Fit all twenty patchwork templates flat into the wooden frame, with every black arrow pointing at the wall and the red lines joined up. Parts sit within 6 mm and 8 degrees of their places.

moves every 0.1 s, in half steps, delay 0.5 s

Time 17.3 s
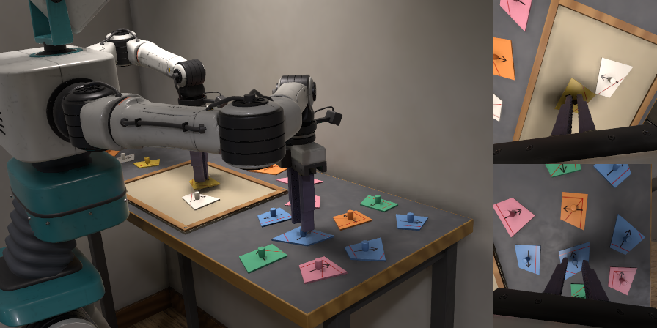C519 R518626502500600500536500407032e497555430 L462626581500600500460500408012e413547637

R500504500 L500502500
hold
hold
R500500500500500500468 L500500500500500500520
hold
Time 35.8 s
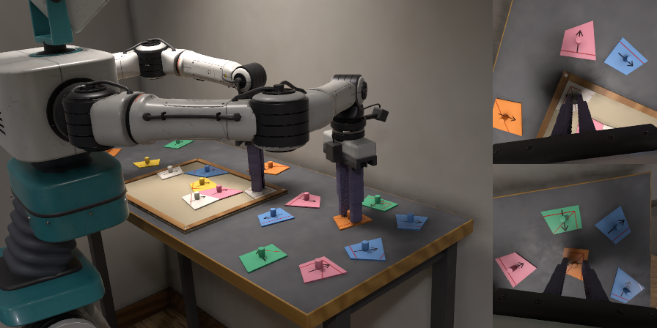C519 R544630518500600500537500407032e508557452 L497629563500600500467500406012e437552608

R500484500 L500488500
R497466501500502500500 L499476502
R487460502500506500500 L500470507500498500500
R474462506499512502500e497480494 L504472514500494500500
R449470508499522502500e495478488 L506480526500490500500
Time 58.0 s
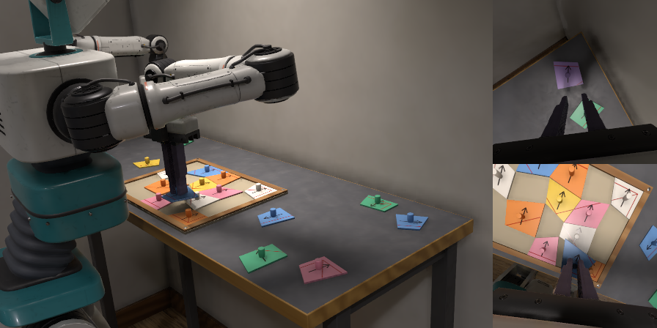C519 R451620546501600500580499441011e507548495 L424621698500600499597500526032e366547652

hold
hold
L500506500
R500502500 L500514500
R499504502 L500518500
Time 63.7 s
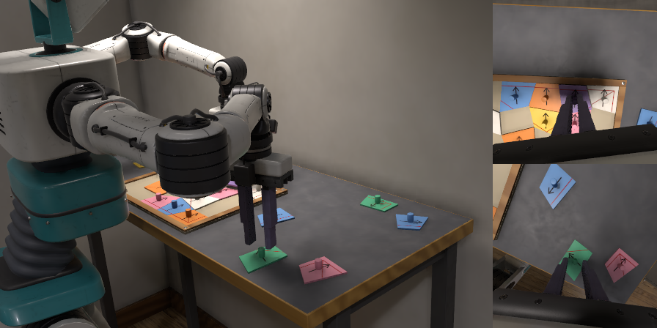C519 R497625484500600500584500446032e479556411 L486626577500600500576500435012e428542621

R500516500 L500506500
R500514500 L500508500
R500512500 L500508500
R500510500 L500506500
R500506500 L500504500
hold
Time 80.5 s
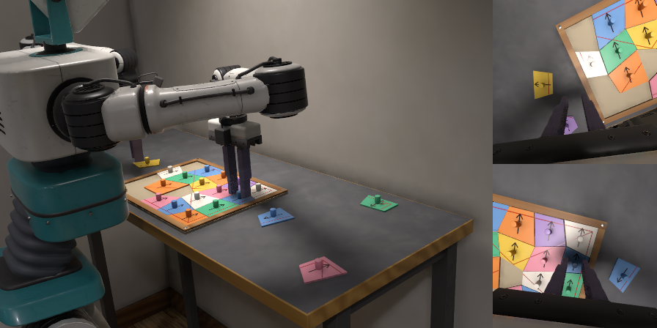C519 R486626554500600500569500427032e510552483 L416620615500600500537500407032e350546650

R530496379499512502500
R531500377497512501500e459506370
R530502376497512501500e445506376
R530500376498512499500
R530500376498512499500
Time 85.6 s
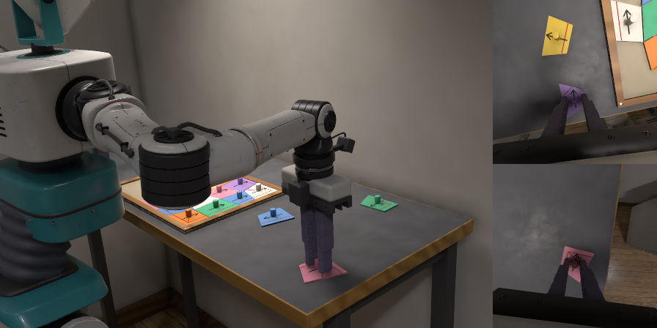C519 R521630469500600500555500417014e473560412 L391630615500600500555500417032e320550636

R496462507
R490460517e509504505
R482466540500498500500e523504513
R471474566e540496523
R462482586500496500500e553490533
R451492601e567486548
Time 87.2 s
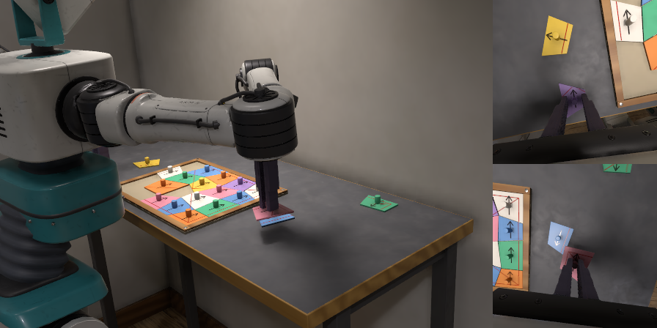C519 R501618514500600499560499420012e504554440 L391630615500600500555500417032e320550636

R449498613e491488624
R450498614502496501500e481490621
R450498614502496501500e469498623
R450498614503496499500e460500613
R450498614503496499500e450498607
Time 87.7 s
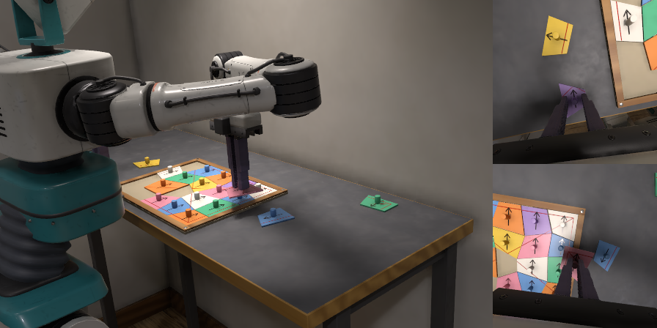C519 R486618546500600498563499422012e515549477 L391630615500600500555500417032e320550636

R451498613503496499500
R453500614503496499500
R452500615503496499500 L500500500
R454504608504496500500
R462512591504496500500
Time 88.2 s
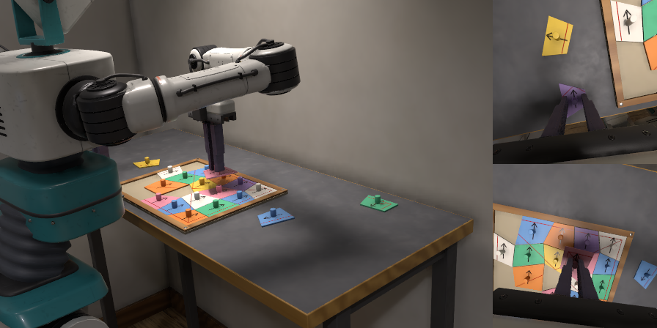C519 R471618577500600499566499425012e508548512 L391630615500600500555500417032e320550636

R474520570
R486530548503498499500
R497532526
R501528510
R503518502
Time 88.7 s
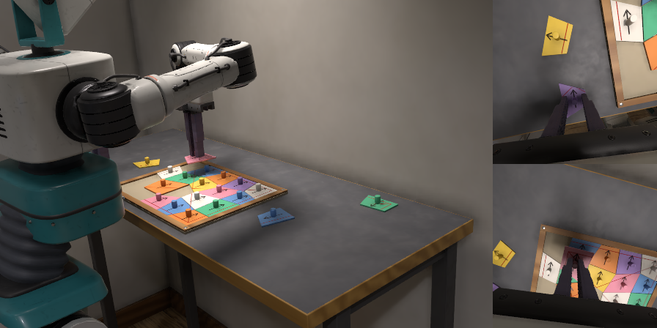C519 R457618608500600498569499427012e487549540 L391630615500600500555500417032e320550636

hold
hold
hold
hold
hold
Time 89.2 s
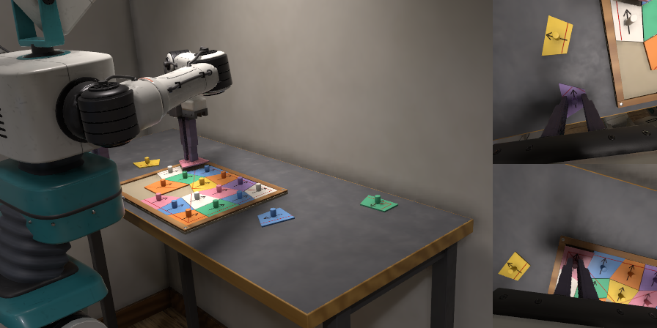C519 R452625619500600500570500428012e476554548 L391630615500600500555500417032e320550636

R502502501
R502504501
R500508500
R498508499
R498508499
R500506500
R502504501
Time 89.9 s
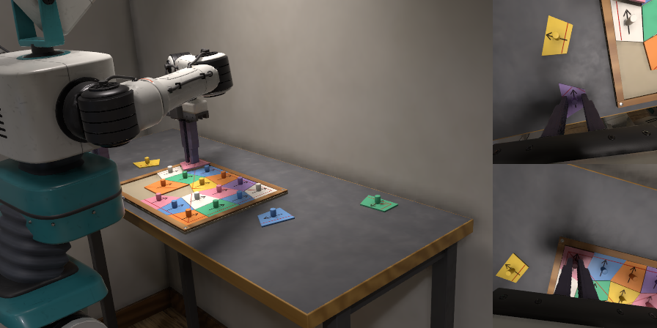C519 R453626619500600500570500428012e477554548 L391630615500600500555500417032e320550636

hold
hold
hold
R500500500500502500520 L500500500500500500468
hold
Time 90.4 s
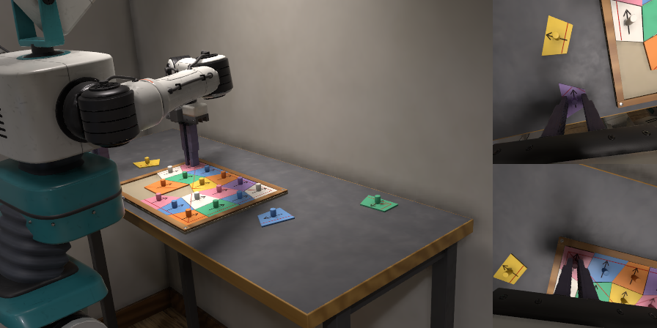C519 R453628619500600500570500428012e477556548 L391630615500600500555500417032e320550636

hold
hold
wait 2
R500494500 L500490500
R500482500 L500474500
R505472496 L504464498
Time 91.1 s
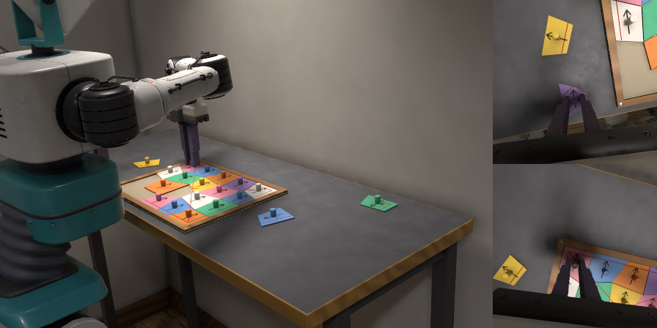C519 R453629619500600500569500428028e477556548 L391630615500600500555500417013e320550636

R514470487 L510460494e512478503
R534476473 L523466488
R557482457500502500500 L539474481500498500500
R578488441500504500500 L552482474
R591494430500506500500 L560490468500498500500
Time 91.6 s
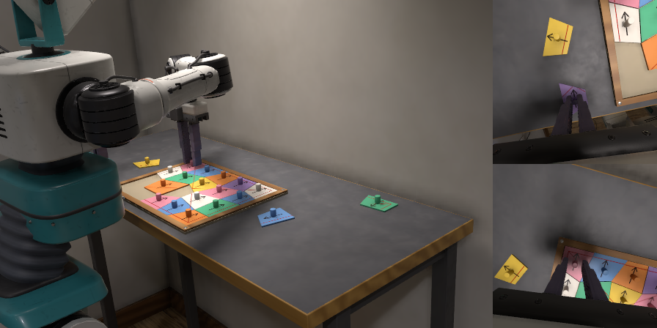C519 R453627619500600500569500428032e477555548 L391627615500600500555500417012e320549636

R597498427 L563496462
R600500426497504501500 L563498462498498499500e586476508
R598500425497506501500 L561498461
R598500425 L560498460499498497500
R598500425498504499500 L559500458
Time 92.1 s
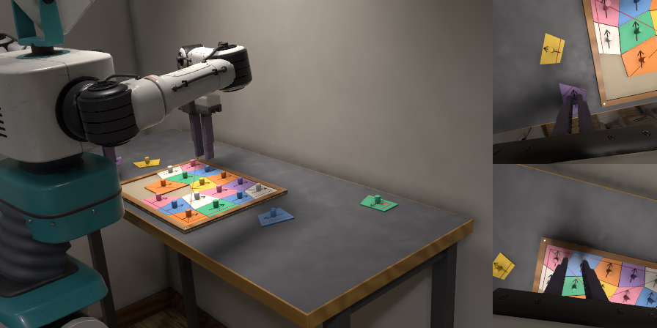C519 R465621609500600500568500427032e490551538 L400619611500600500556500417012e330543639

R598500425498506499500 L559498458500498500500
R598500425500506500500 L558498455500496500500
R598500425500504500500 L556498454e575488478
R598500425498504499500 L555498453e572490475
R598500425498506499500 L555498453498498499500e569494473
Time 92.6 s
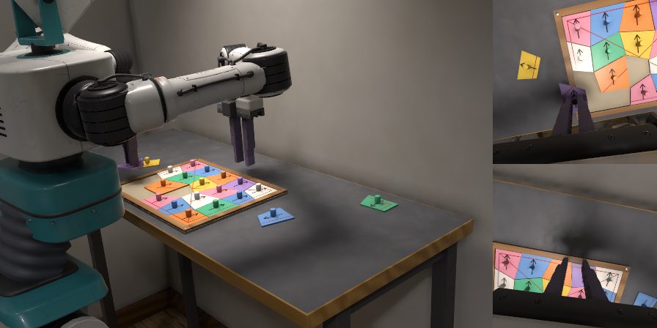C519 R492620589500600501565500424032e507550515 L417618600500600500558500418012e355537641

R598500425498506499500 L554500450
R598500425498504499500 L552500449499498497500
R597500427500504500500e502498460 L547506451501498498500
R600502426500506500500e499494465 L540512458
R593506431e499502474 L530520469
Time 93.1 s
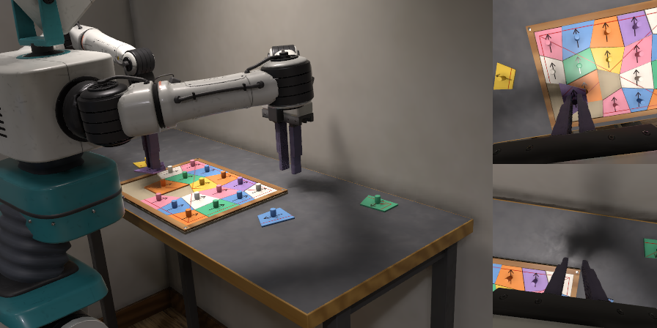C519 R520620567500600501561500421032e514551492 L433618588500600500559501420012e377535636

R578512441498504499500 L518530480498498499500
R558514455 L510530490
R538516474499502497500 L505526496
R520514486 L501518498
L500508500
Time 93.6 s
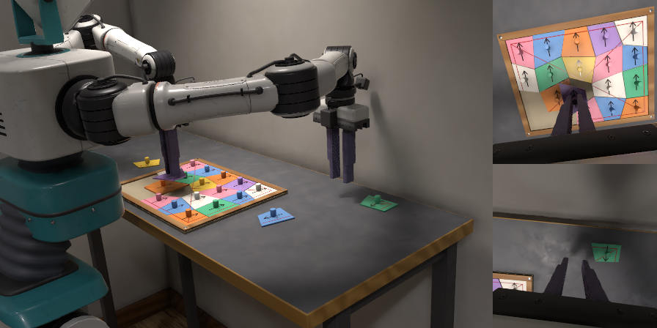C519 R548621546499600500557501418032e515551479 L446619574500600501561501421012e395535626

hold
L499500502
R502500501
hold
hold
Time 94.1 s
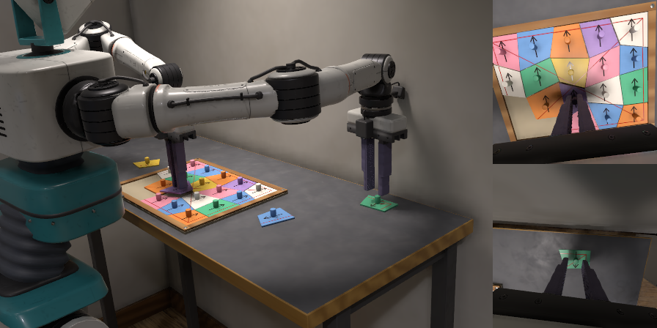C519 R562624535500600500555500417032e515554477 L449626571500600500562500421012e399539624

R500506500
R500514500 L501502498
R500518500 L501504498
R500518500 L500506500
R500516500 L500508500
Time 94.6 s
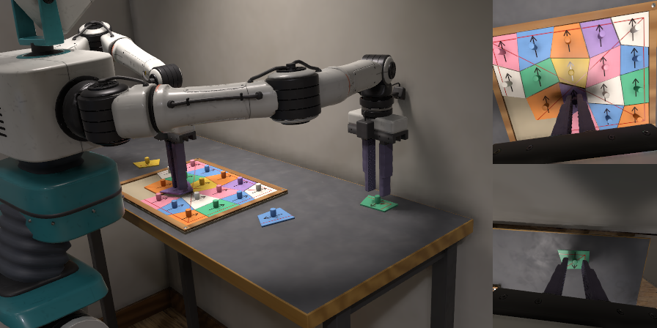C519 R562624535500600500555500417032e515554477 L449627571500600500562500421012e399539624

R500512500 L500508500
R500508500 L500506500
R500506500 L500504500
hold
hold
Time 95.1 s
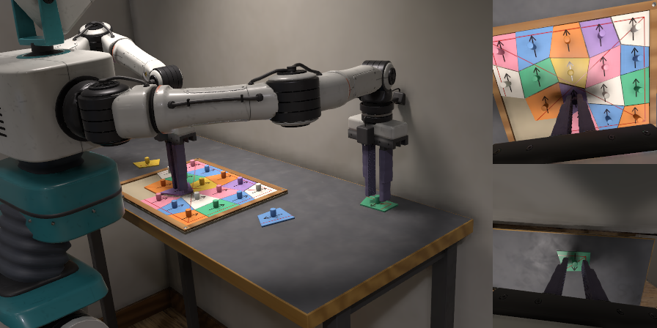C519 R562628535500600500555500417032e515555477 L449627571500600500562500421012e400540624

hold
R500500500500500500468 L500502500500500500521
hold
hold
hold
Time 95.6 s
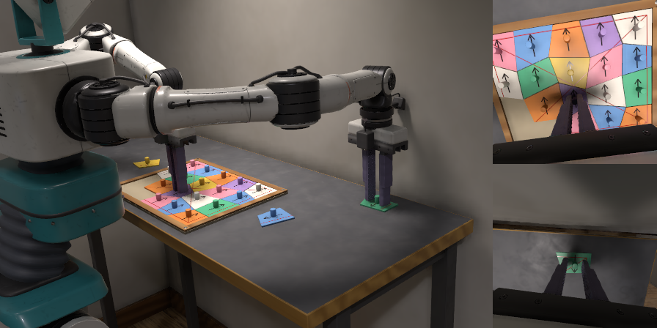C519 R562630535500600500555500417032e515556477 L449629571500600500562500421012e400541624

L500500500
hold
R500490500 L500492500
R500474500 L500480500
R495462501500504500500 L498472503
R483460506500512500500 L494472510
R462466515500524500500 L490476522
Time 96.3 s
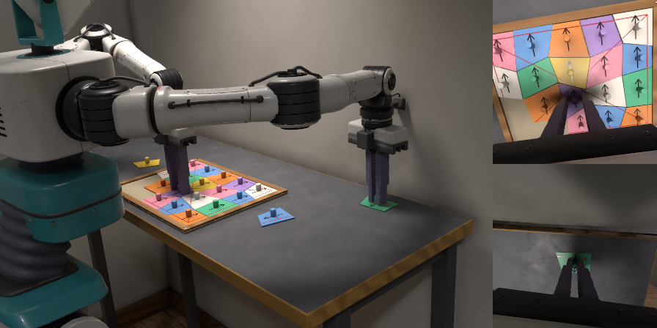C519 R562630535500600500555500417012e515556477 L449629571500600500562500421033e400541624

R436474523499538502500 L485480535500498500500
R414482529499552502500 L477488544
R398490533500562500500 L474494554500496500500e452492528
R390496536501568503500 L471498559
R389498537501568503500e500490504 L471500559500496500500
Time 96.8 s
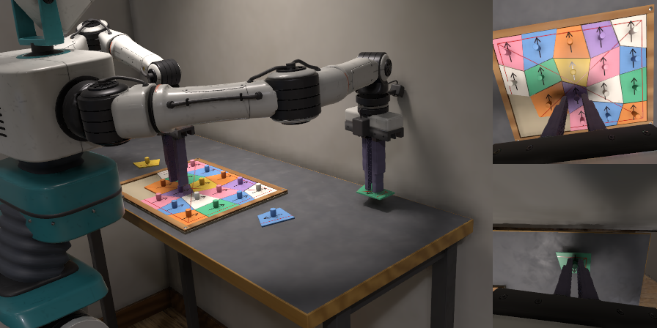C519 R559622536501600500549500413012e515553476 L448623573500600500562500421033e398538625

R388500539501568503500e501488519 L472502560
R388500539501570503500 L472500560502496501500
R388500539501570503500 L471500559
R388498539501568503500 L471500559500496500500
R388498539501568503500 L471500559
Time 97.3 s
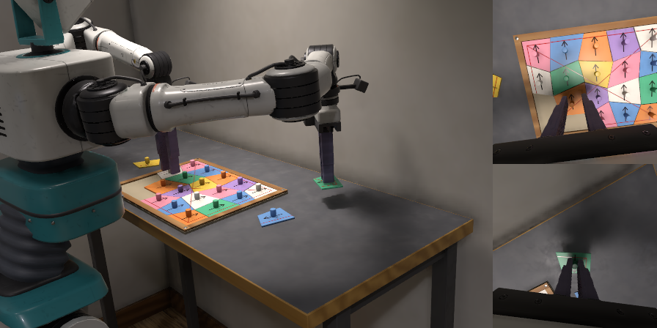C519 R533618545501600500496500400012e514551472 L442620587501600500564499423033e386536632

R389498537500570500500 L471500559501496503500
R389500537500570500500e491484571 L472500560502496501500e455498506
R390498538501568503500e486484577 L472500560500496500500
R390498538501568503500e481484577 L471500559500496500500
R388500539502570501500e474490585 L471500559
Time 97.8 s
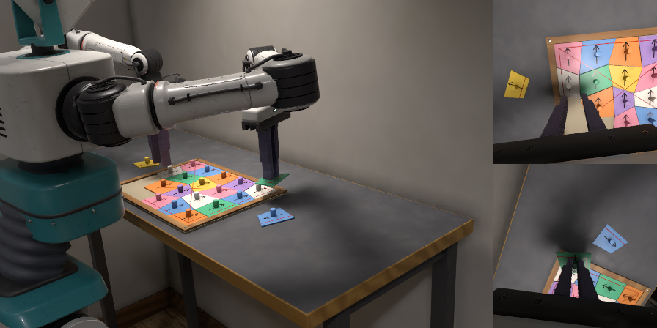C519 R502618556500600500436500423012e515549481 L434621604501600499567499425033e370538639

R389498537500570500500e464488590 L472500560502496501500
R389498537502570501500 L472502560
R390500538502570501500 L474506554502498501500
R390498538502568501500 L478510547500496500500
R390500538501568503500 L482516536
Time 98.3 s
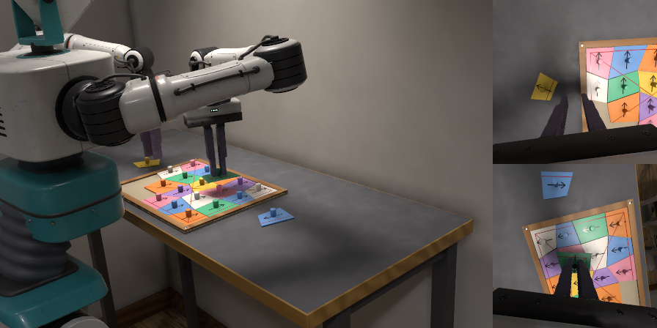C519 R471618567500600499402500479012e512545501 L426621620500600499569499428033e356539641

R388500539501570503500 L489518524
R397504535500564500500 L496512511
R413512531500554500500 L498506503
R436520523502542501500
R460530514502528501500
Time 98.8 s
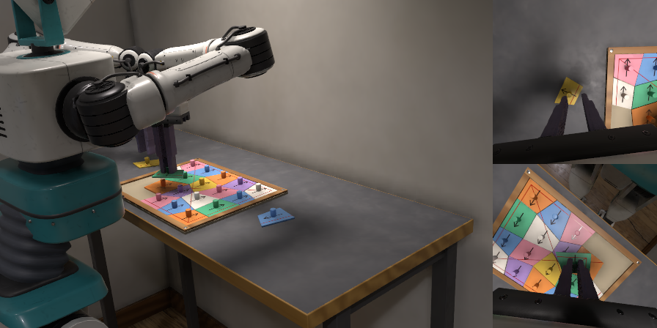C519 R440618578500600500410500543012e498542527 L419622635500600499571499430033e345542642

R477532508502514501500
R491528504
R500518500
hold
hold
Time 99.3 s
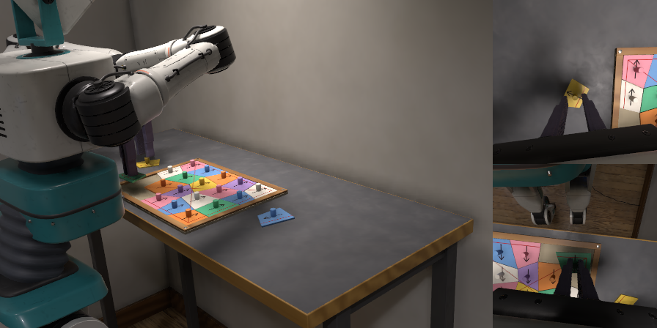C519 R416621586500600499443500582012e479541545 L417625637500600500571500430033e344544642

R500500500
hold
L500502500
R502502501500502500500 L502508501
R502504501 L502516501
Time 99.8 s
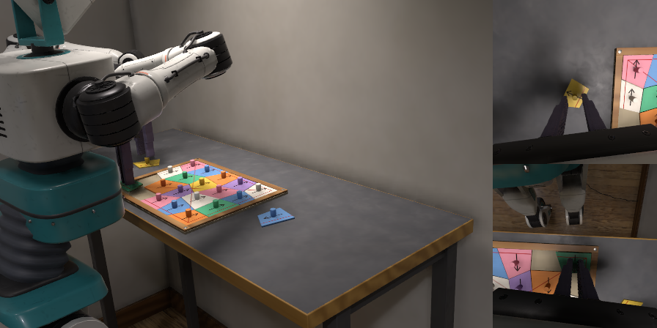C519 R414626586500600500446500584012e477544547 L418625637500600500571500430033e344544642

R502506501 L500518500
R500506500 L500516500
R500508500 L500514500
R500508500 L500510500
R497506501 L500508500
hold
R498500499
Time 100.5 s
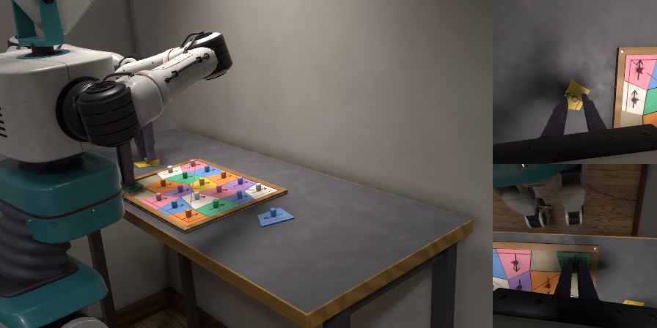C519 R415627587500600500446500584012e477545547 L418628637500600500571500430033e344545642

hold
hold
R500500500500500500520 L500500500500500500468
hold
hold
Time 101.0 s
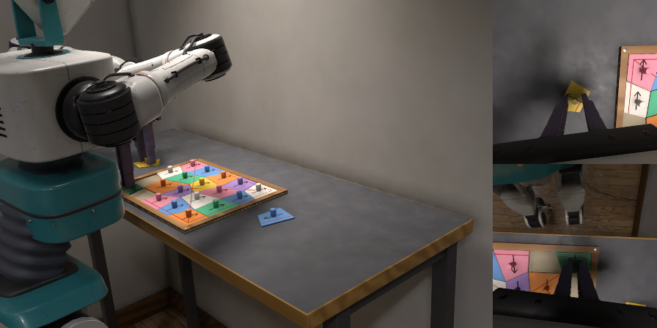C519 R414629587500600500446500584012e476545547 L418630637500600500571500430033e344546642

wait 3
R500498500 L500496500
R500488500 L500482500
R503476499500498500500 L500468500
R511470493500492500500 L501462491500504500500
R523472483500484500500 L503462479500510500500e502478497
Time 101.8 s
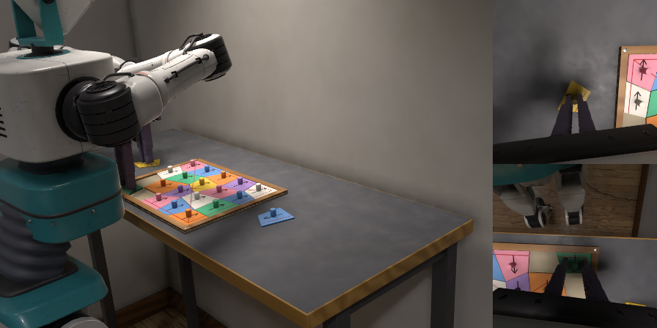C519 R414629587500600500446500584032e476545547 L418630637500600500571500430012e344546642

R547478470500468500500 L506468462500520500500
R570484455500454500500 L508478442500528500500
R587492444500442500500 L510486427500534500500
R599496437498434499500 L509492420499538502500
R602500434498432499500 L511496416499540502500
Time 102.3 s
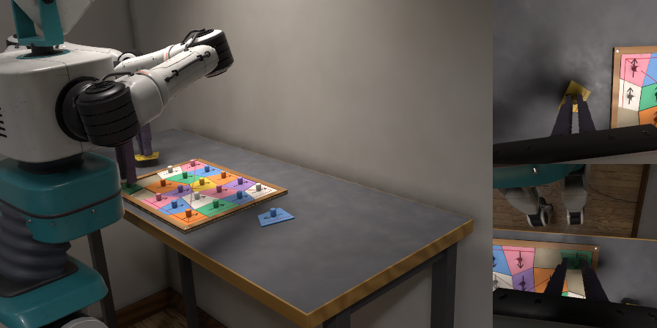C519 R416623586500600500443500582032e478543546 L418623636500600500570500428012e344544642

R602500434498432499500 L509498415500542500500
R601500433498432499500 L509498415500542500500e546486496
R601500433498430499500 L509498415497540501500e552484493
R602502434498430499500 L511498416497540501500
R602502434498432499500e527506377 L511500416500540500500
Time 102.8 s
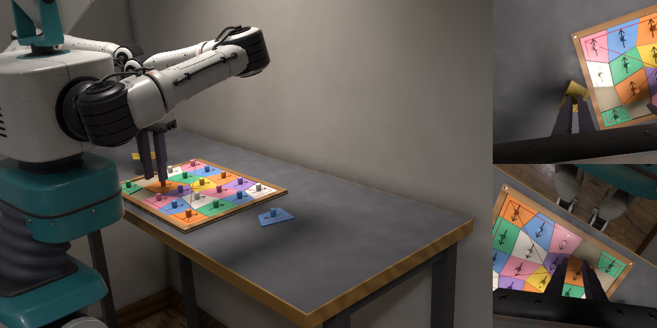C519 R438620571500600501410499543032e496542529 L420618618500600500545500411012e348540641

R602500434498432499500 L509500415500542500500
R602498434498430499500 L508502417498540499500
R602500434499430497500 L509508429498534499500
R599504437499432497500 L508516442497528501500
R587508444498440499500 L505524459497520501500e544508484
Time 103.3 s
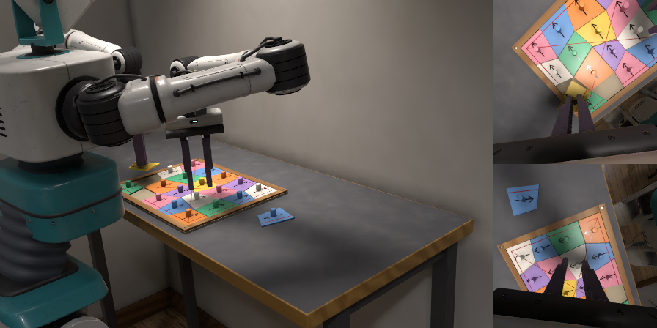C519 R466621553499600500402499478032e513545497 L423618594500600500506500400012e363537640

R574514455498450499500 L502530476500512500500e531508490
R550516469498466499500 L502530489e515510497
R530516480498480499500 L501524498
R514510492499490497500 L500514500
hold
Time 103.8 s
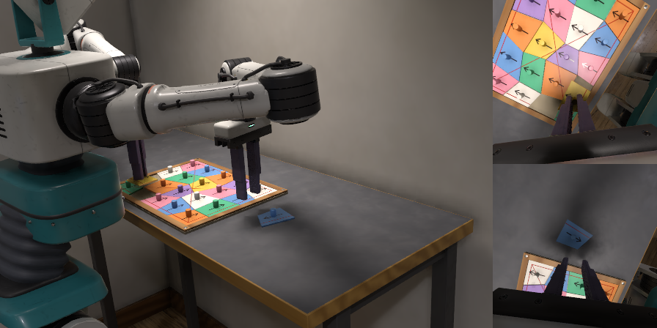C519 R494621534500600500436500423032e513550464 L425620575500600500473500404012e381536635

R500500500
R500500500500500500500
hold
hold
R502506501 L500500500500502500500
